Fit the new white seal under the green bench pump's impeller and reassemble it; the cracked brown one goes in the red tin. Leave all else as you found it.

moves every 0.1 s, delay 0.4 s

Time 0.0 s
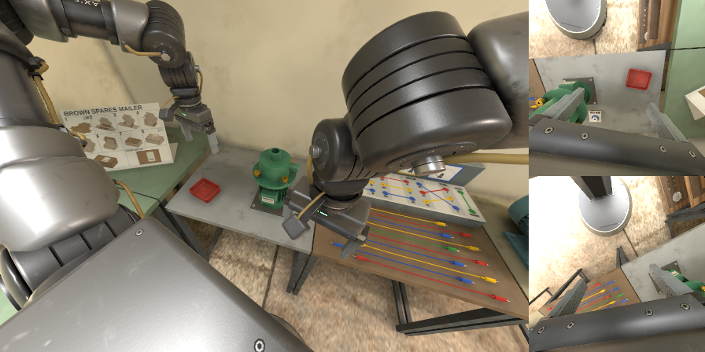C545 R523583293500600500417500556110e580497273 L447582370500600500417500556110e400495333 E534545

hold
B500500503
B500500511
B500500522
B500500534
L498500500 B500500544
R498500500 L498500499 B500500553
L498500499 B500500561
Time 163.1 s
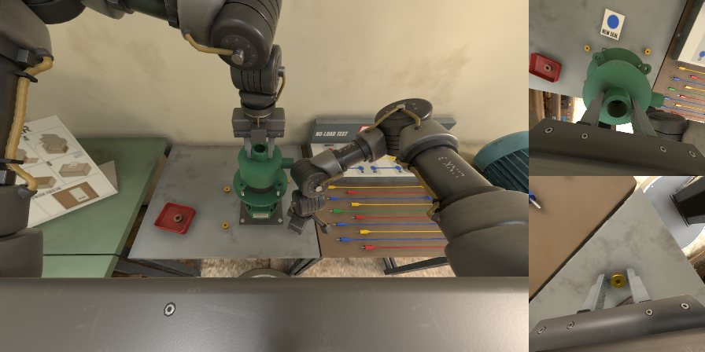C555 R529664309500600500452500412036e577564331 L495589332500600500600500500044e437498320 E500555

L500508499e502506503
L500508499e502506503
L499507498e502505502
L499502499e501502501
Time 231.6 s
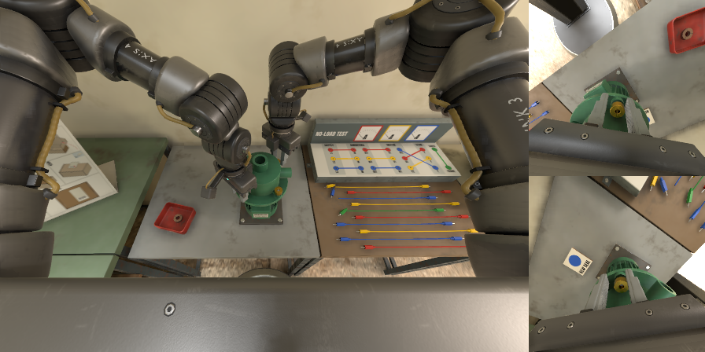C555 R510614349501600500571499430031e562519330 L480614316499600501429499570031e429515328 E500555

R508499513 L493500487
R497500510 L504500490
R487500500 L513500500
R486500490 L513500510
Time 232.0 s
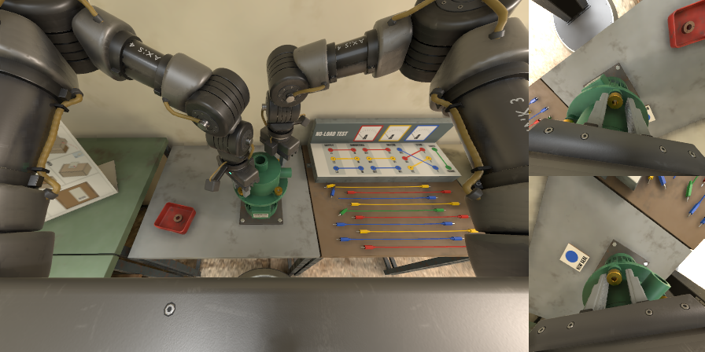C555 R509614346500600501571501430031e563519330 L480614319500600500429500571031e427515328 E500555

R492500487 L507500513
R502500490 L497500510
R512500500 L488500500
R514500510 L486500490
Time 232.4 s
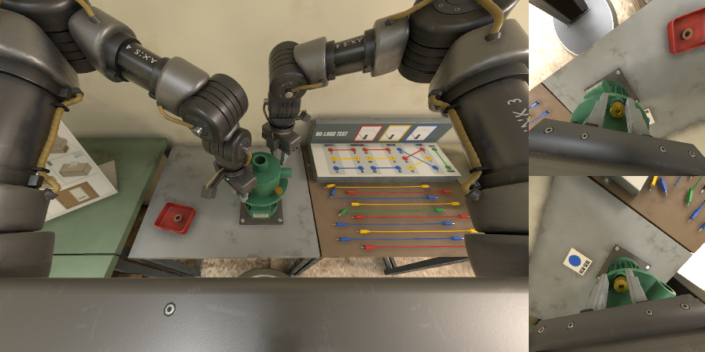C555 R510614349501600500571499429031e562520330 L480614316499600501429499570031e429515328 E500555

R508500513 L492500487e498495498
R496500510 L503500490
R487500500 L512500500
R487500490 L514500510
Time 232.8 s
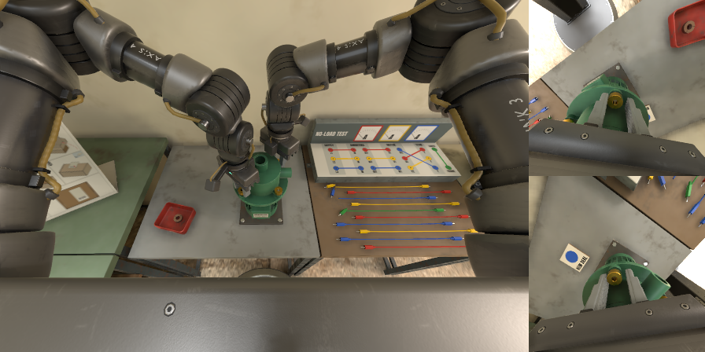C555 R509614346500600501571500430031e563520330 L481614319500600500429500571031e427516328 E500555

R492500487 L507500513
R502500489 L497500510
R512500499 L487500500
R515499509 L485500490
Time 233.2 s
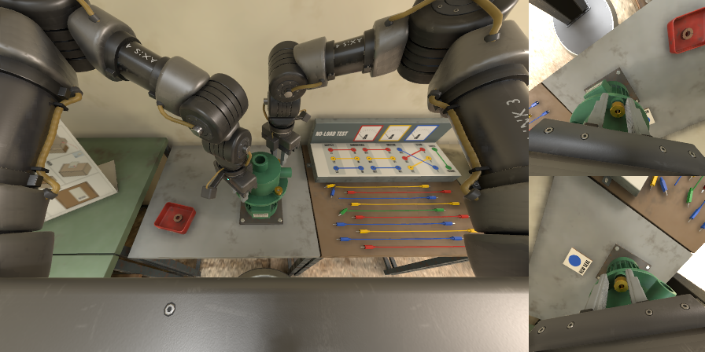C555 R510614349501600500571499430031e562520330 L480614316499600501429499570031e429515328 E500555

R509499509e504496499 L492499492
R499500503 L501499497
R495500500 L505500499
hold
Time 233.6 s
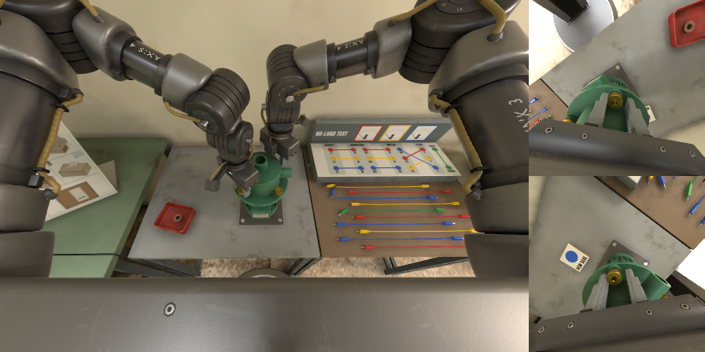C555 R509614346500600501571500430031e563520330 L480614319500600500429500571031e427515328 E500555

L500500500
hold
R500500501
R499500505 L500500495
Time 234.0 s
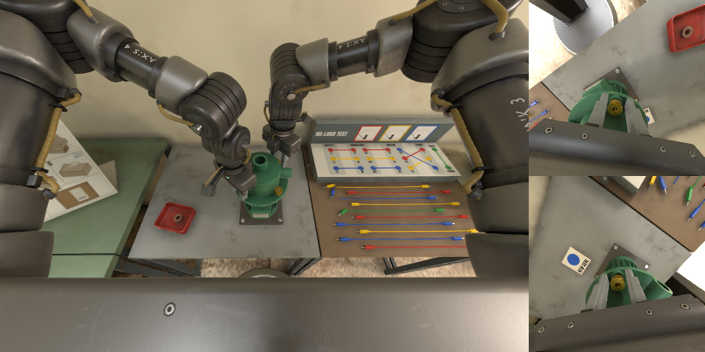C555 R510614348501600500571500430030e563520330 L480614317500600500429500571030e427515328 E500555

R498500507 L502500493
R493500499 L508500501
R487500490 L513500510
R491500486 L508500513
R502499489 L497500510
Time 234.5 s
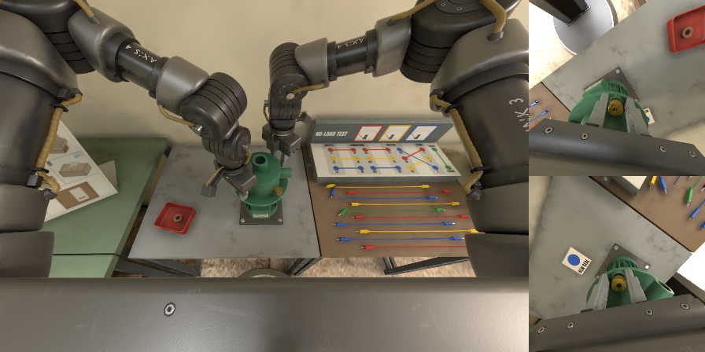C555 R510614349501600500571500430030e563520330 L480614316500600500429500570030e427515328 E500555

R512499500 L487500500
R514500510 L485500490e488496498
R507500513 L493499488
R497500510 L504499490
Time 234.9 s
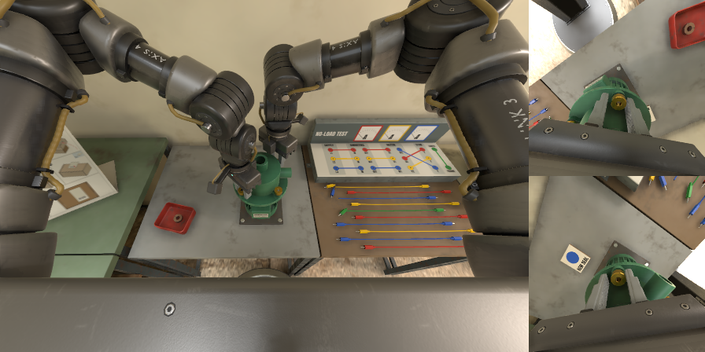C555 R508614346501600500571499430030e561520330 L482614319499600500429499570030e430516328 E500555

R487500500 L513500500
R486500489 L513501510
R492500486 L508500513
R502500490 L497500510
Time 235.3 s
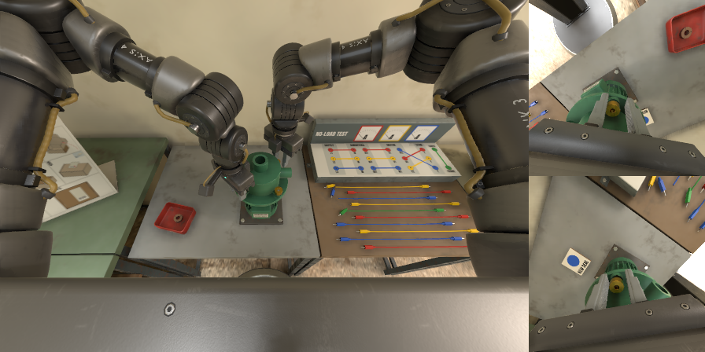C555 R512614349500600500571500430030e565520330 L478614317500600500429500571030e426515328 E500555

R512500500 L487500500
R514500510 L485500490
R508500513 L493500488
R497500510 L504500490
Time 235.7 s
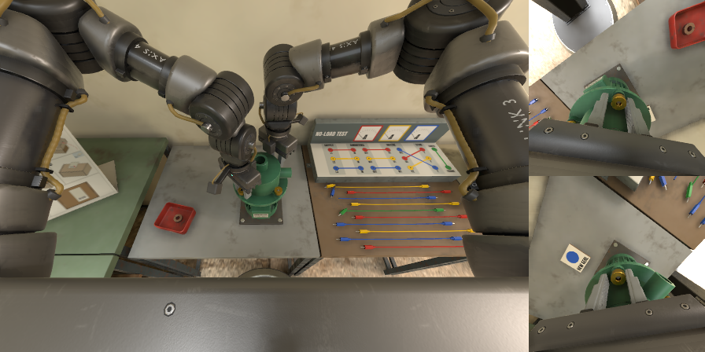C555 R508614346501600500571499430030e561520330 L482614319499600500429499570030e430516328 E500555

R487500500 L513500500
R486500489 L513500510
R492500486 L508500513
R502500489e507496499 L497500510e492498499
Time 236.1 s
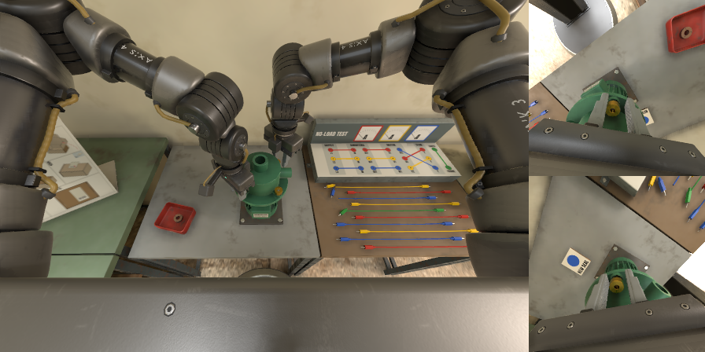C555 R512614349500600500571500430030e565521330 L478614317500600500429500571030e426516328 E500555

R512500500 L487500500
R514499510 L485499490
R508499513 L493499488
R497500511 L503500490
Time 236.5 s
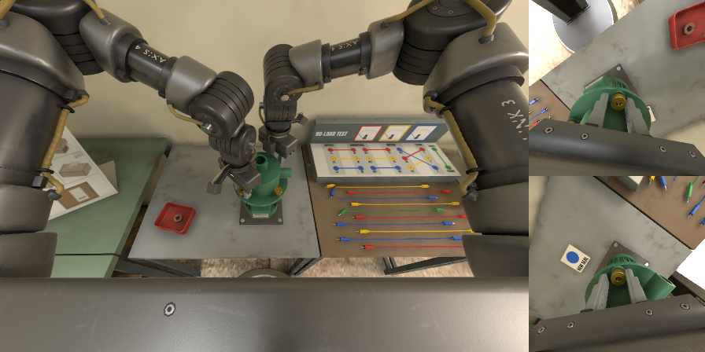C555 R508614346501600500571499430030e561521330 L482614319499600500429499570030e430516328 E500555

R487500500 L512500500
R486500489 L513500510
R492500486 L508500513
R503500490 L497500510
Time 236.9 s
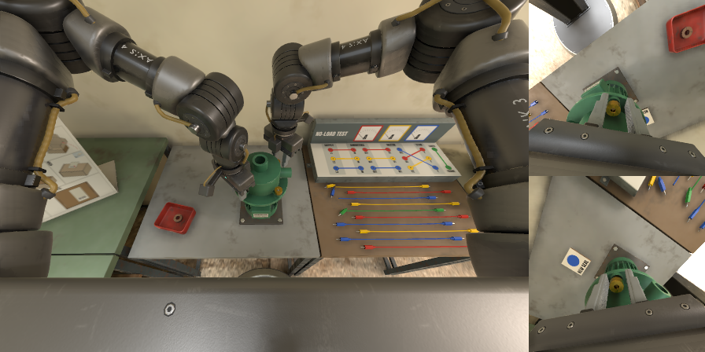C555 R511614349500600500571500430030e564520330 L478614317500600500429500571030e426515328 E500555

R512500500 L487500500
R514500510 L485500490
R508500513 L492500487
R497500510 L503500490
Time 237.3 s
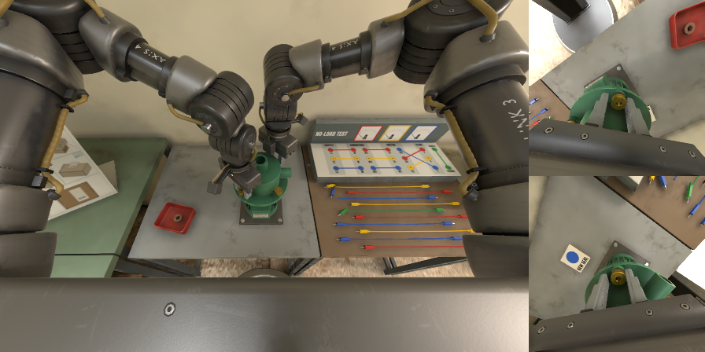C555 R508614346501600500571499430030e561520330 L482614319500600500429499570030e430516328 E500555

R487500500 L513500500
R486500489 L514500510e512498500
R492500486 L508499513
R502499490 L497499510
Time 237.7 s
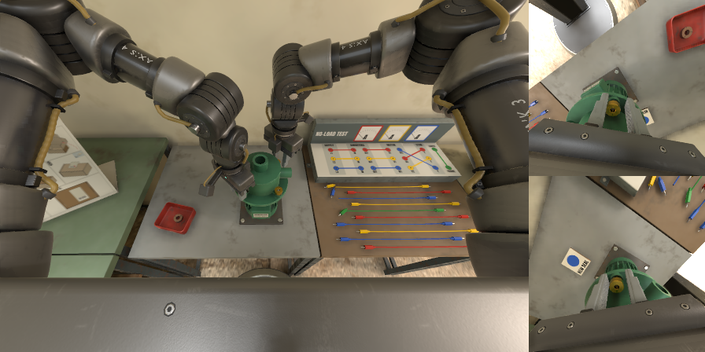C555 R512614349500600500571500430030e565521330 L478614316500600500429500571030e426516328 E500555

R512500500 L487500500
R515500510 L485500490
R508500513 L492500487
R497500511 L503500490
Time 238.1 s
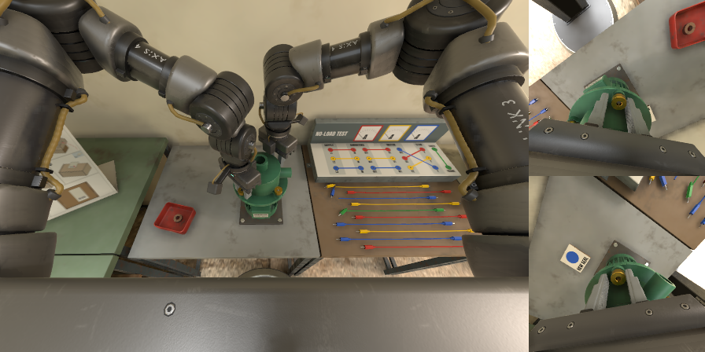C555 R508614346501600500571499430030e561521330 L482614319499600500429499570030e430515328 E500555

R487500500e486499500 L513500500
R487500489e488497499 L514500510
R492500486 L507500513
R503500489 L496500510
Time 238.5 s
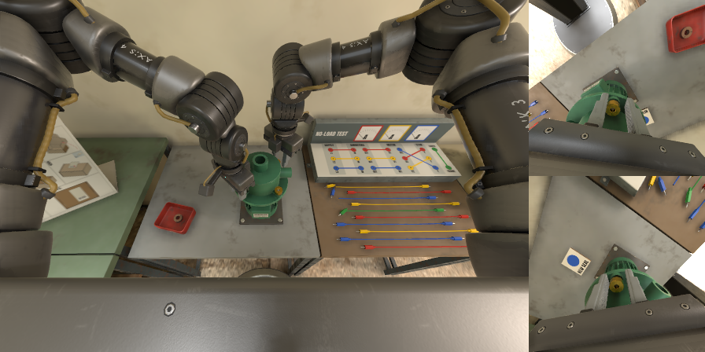C555 R512614349500600500571500430030e565521330 L478614317500600500429500571030e426515328 E500555

R512500500 L487500500
R514500510 L485500490
R509500513 L492500487
R497500511 L503500490
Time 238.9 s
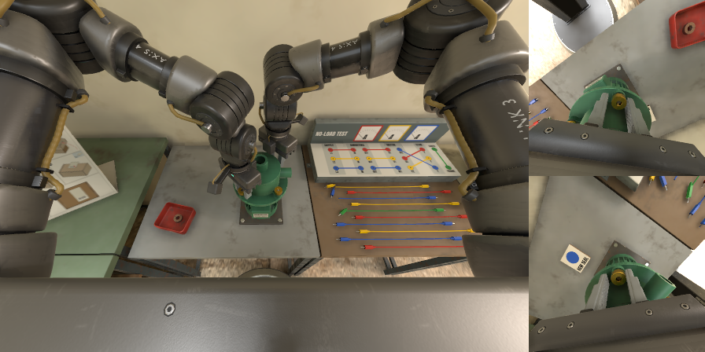C555 R508614346501600500571499430030e561520330 L482614319500600500429499570030e430516328 E500555

R487500500 L513500500
R486500489 L514500510e512498500
R492500486 L507500513
R503499490 L497500510
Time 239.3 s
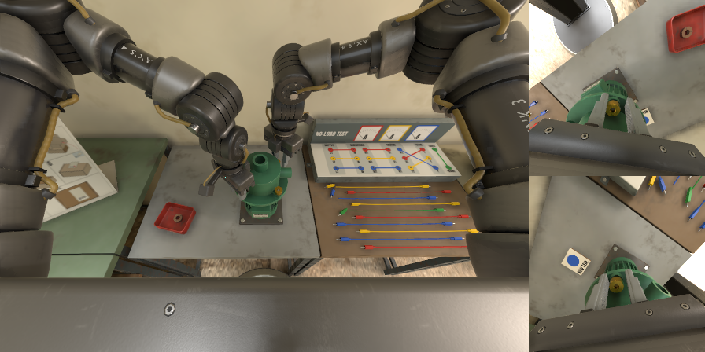C555 R512614349500600500571500430030e565520330 L478614316500600500429500571030e426516328 E500555

R513500500 L488500500
R514500510 L485500490
R508500513 L492500487
R497500510 L502500490
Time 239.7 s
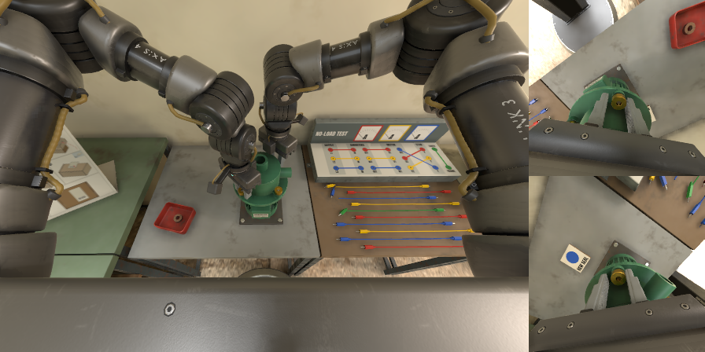C555 R508614346501600500571499430030e561521330 L482614319499600500429499570030e430515328 E500555

R487500500 L512499500
R486501489 L514500510
R492500486 L509500514
R503500489 L498500511
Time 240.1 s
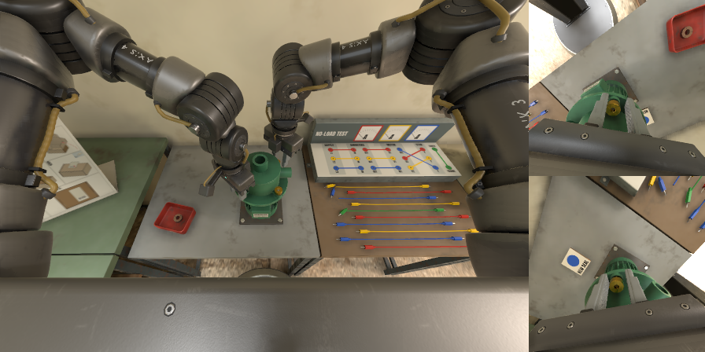C555 R512614349500600500571500430030e565521330 L478614316500600500429500571030e426515328 E500555

R513500500e512496499 L488500500
R514500510 L485499491
R509500509 L491499492
R499500504500499499500 L500500497500499501500
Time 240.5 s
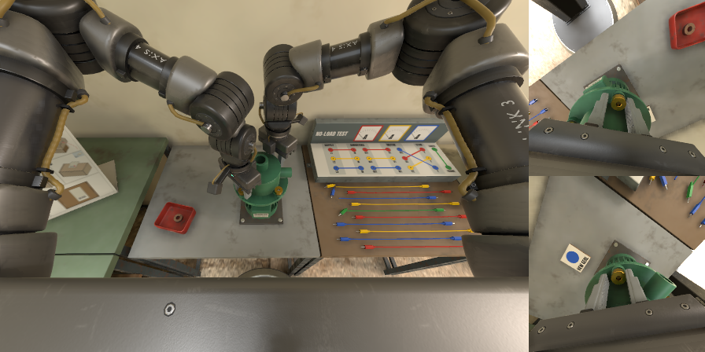C555 R508614346501600500571499430030e561521330 L482614319499600500429499570030e430516328 E500555

R495501500500490500500 L507501502500493500500e508498500
R495501498500480500500 L507502504500487500500
R497500498500475500500 L504501502500490500500
R497500497500476500500 L501500500
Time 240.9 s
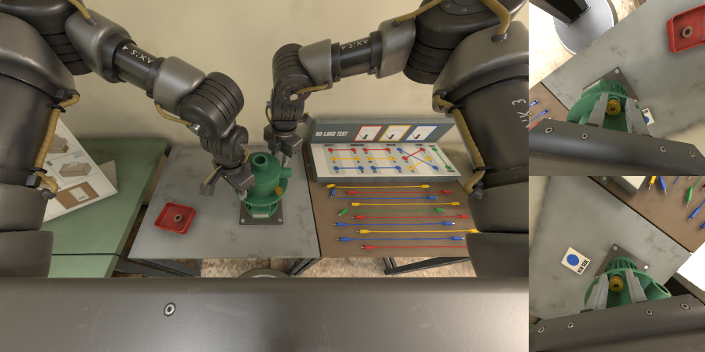C555 R511614348500600500571500430030e565520330 L479614317500600500429500570030e426516328 E500555

R497500498500485500500
hold
hold
R501500500500500500500
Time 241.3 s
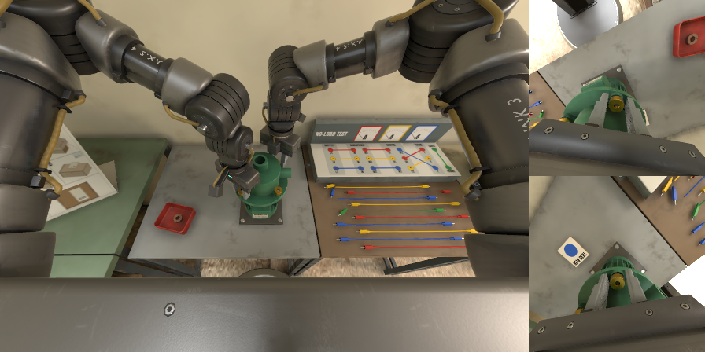C555 R509615347500600500586500449030e562520330 L481615318500600500421500561030e428516328 E500555

hold
R500500500500500500470 L500500499500500500470
hold
L500500500
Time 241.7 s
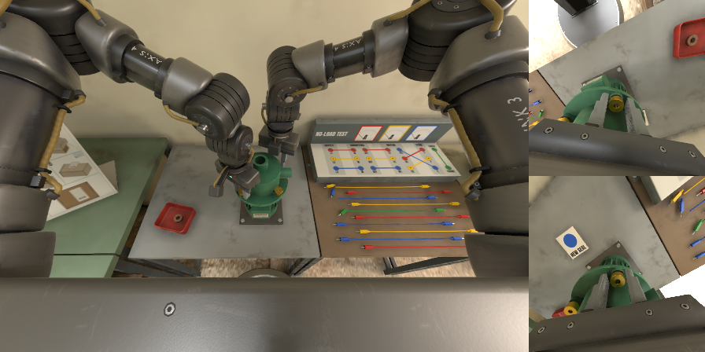C555 R509615347500600500592500461030e562519330 L481615318500600500420500561030e428516328 E500555

hold
hold
hold
R500500500500502500500 L500500500500503500500
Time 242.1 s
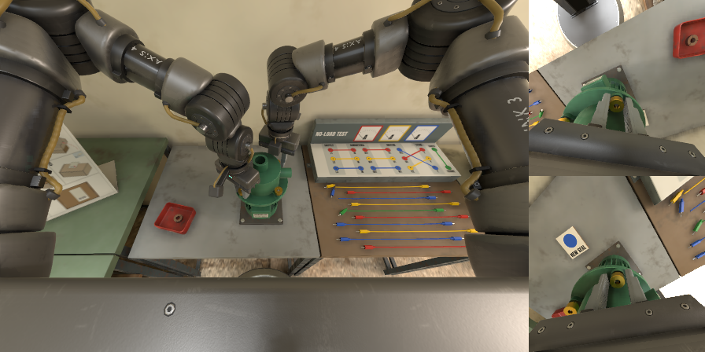C555 R509615347500600500592500461030e562519330 L481615318500600500420500561024e428516328 E500555

R500500499500515500500 L500500501500521500500
R500500499500529500500 L499500501500537500500
R500500499500536500500 L499500500500529500500
R501500500500535500500e502504501 L499500500
R500500500500521500500
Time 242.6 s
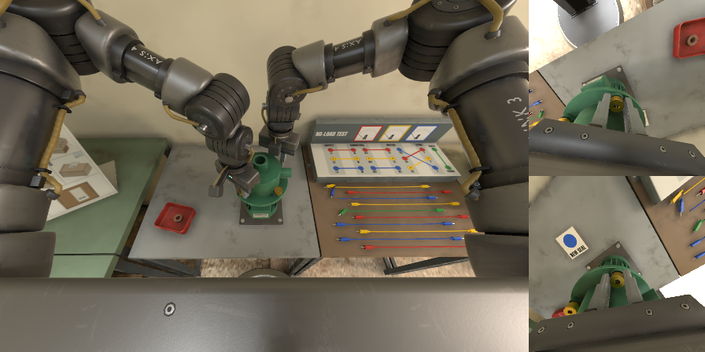C555 R509615347500600500592500461023e562519330 L481615318500600500421500561024e428516328 E500555

R500500500500508500500
hold
hold
R500500500500514500500 L500500500500512500500
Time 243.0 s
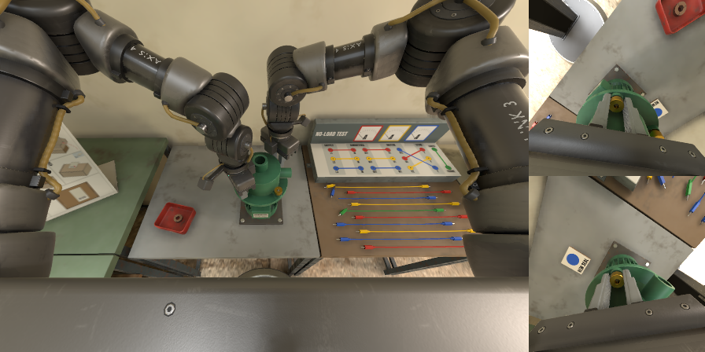C555 R509615347500600500565500424022e563522330 L481615318500600500448500586023e428516328 E500555

R501500500500525500500 L500500501500523500500e502496499
R500500500500519500500 L500500501500517500500
R500500500
hold
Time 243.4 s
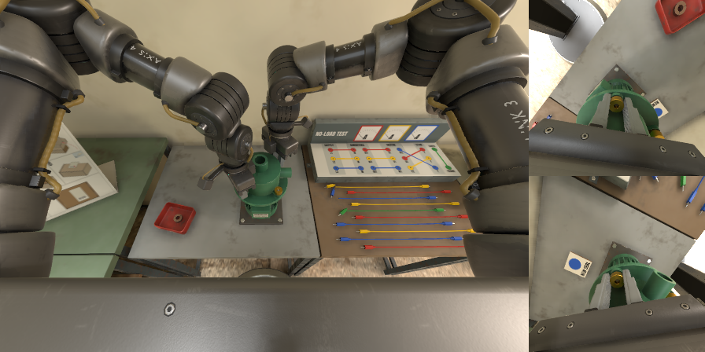C555 R509615347500600500558500419022e563522331 L481615318500600500450500587023e428516328 E500555

hold
R500500500500502500510 L499500500500502500523
hold
hold
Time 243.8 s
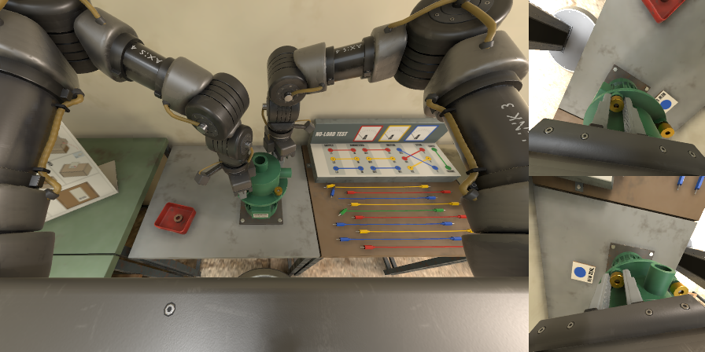C555 R509615347500600500541500409022e563523331 L481615319500600500467500595022e428515328 E500555

hold
hold
hold
R500496500 L500495500
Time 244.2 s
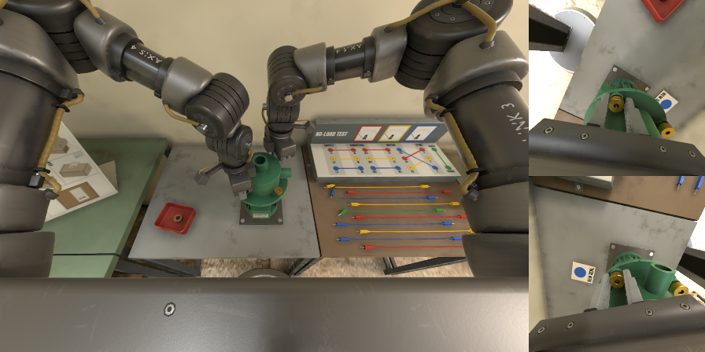C555 R509615347501600500540500409032e564523331 L481615319500600500469500595042e428515328 E500555

R500489500 L500487500
R502478499 L497476499
R505466499500499500500e505468489 L491465498
R517466499500495500500e514464486 L479464497500499500500
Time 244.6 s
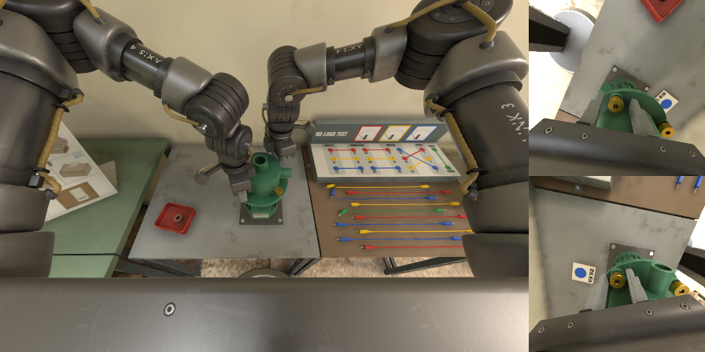C555 R509615347500600500540500408032e564523331 L481615319500600500469500595045e428515328 E500555

R533477499500491500500e530476488 L464473496500498500500
R545494499500488500500 L455483497
R548510500500487500500 L455491497500499501500
R547521501500486500500 L458494497500499501500
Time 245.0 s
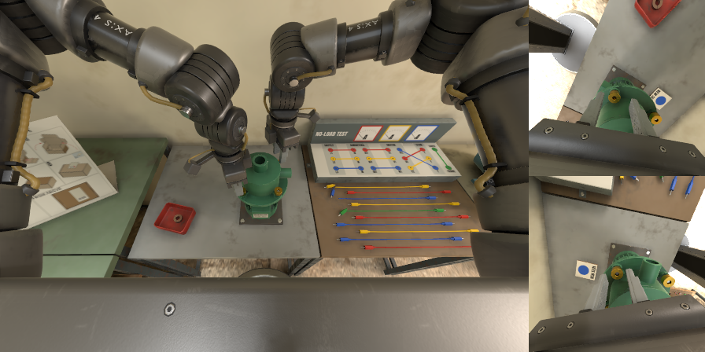C555 R511604346500600500541500409032e565516328 L478603318500600500469500595045e424508324 E500555

R543529500499486500500 L464495497500498500500e464497483
R538534499500486499500 L474497497
R534537499500487499500 L488499499
R533540499500487500500
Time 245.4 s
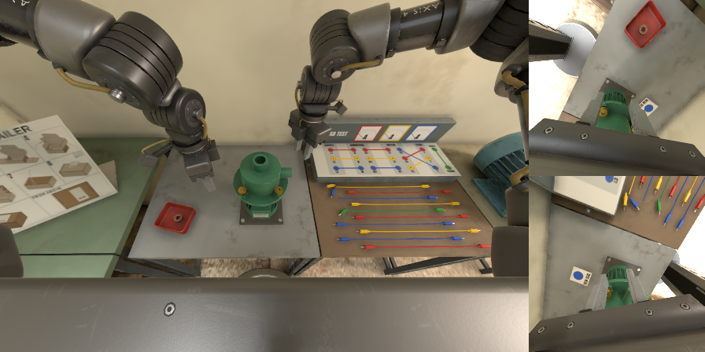C555 R532605346500600501559501419032e585512324 L457596316500600500467500594045e400502315 E500555

R534541500500487500500
R534542500500487500500
R532540500500488500500
R531539499501488500500
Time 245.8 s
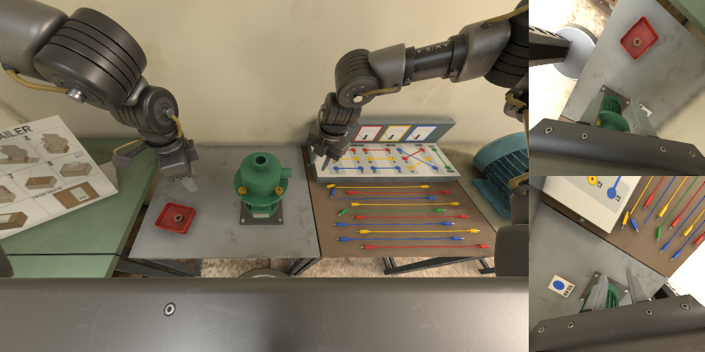C555 R548621346500600500574500433032e597522324 L450596316501600500465500594045e394502312 E500555

R531540499501487500500e525536492
R528538500500489500500e521539492
R521533500500492500500
R511522500
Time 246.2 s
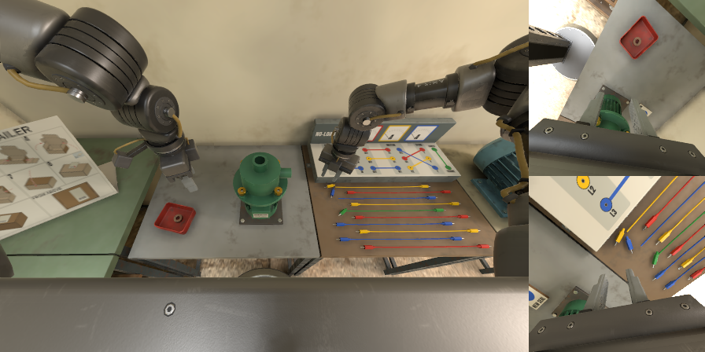C555 R560637346500600500584500446032e604531323 L450596316500600500465500594045e394502312 E500555

R503509499500498499500
hold
hold
hold
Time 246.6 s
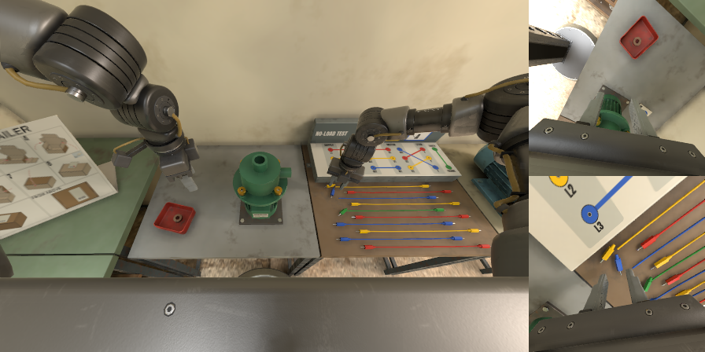C555 R571652346500600500591500459032e612545320 L450595316500600500465500594045e393501312 E500555

R501509499501501501493
R501518498
R500522498500501500500e499520500
R499520500e498522500
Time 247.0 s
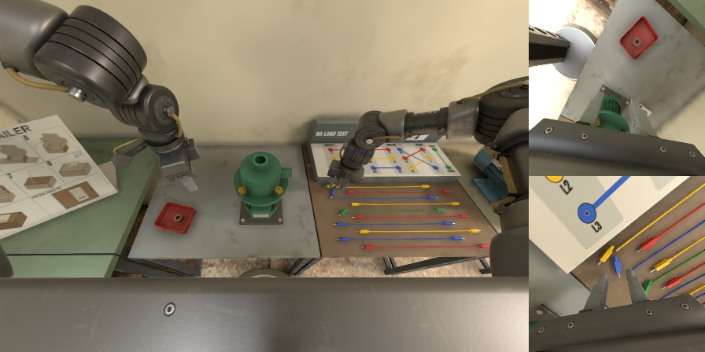C555 R571653346501600500592499460032e613546320 L450595316500600500465500594045e394501312 E500555

R500517500e501518498
R501513500
hold
hold
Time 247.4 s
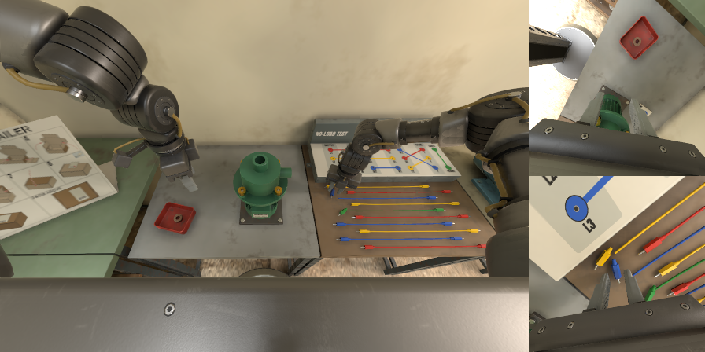C555 R571660345500600500591500459025e612552320 L450596316500600500465500594045e394502312 E500555

R499500500
hold
R500500500
hold
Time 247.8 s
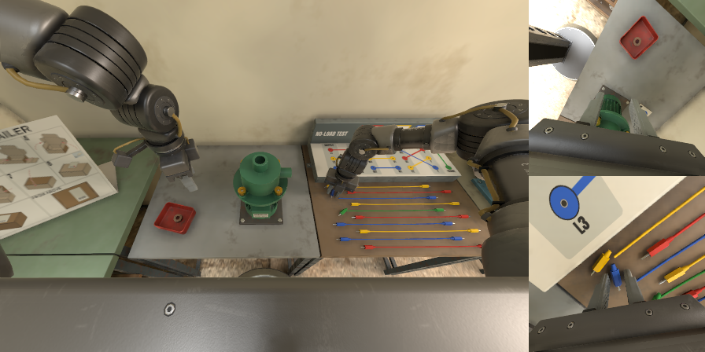C555 R571664345500600500591500459025e612557320 L450595316500600500465500594045e394501312 E500555

R500500500500500500485
hold
hold
hold
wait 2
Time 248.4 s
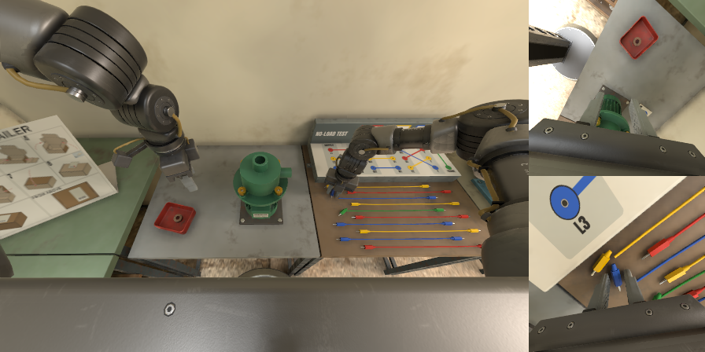C555 R571665345500600500591500459025e612557320 L450595316500600500465500594045e394501312 E500555

hold
hold
R500496499500503500500
R500489498500507500500
R500487497500513500500
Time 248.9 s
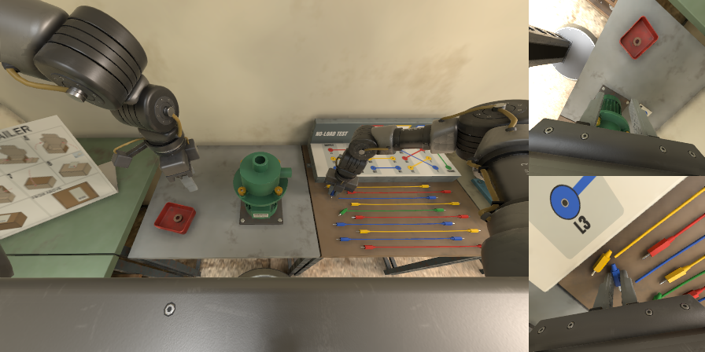C555 R571665345500600500591500459013e612557320 L450595316500600500465500594045e394501312 E500555

R500491496500521500500
R500497495500527500500
R499500495500528500500
R500500494500528500500
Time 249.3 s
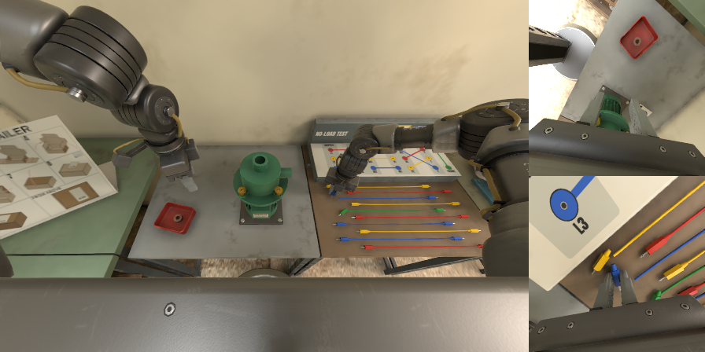C555 R571662345500600501588500452013e613556319 L450595316500600500465500594045e394501312 E500555

R500500494500528500500e504502497
R500500494500528500500e504502497
R499500495500528500500e504503497
R500502495500528500500e502505498
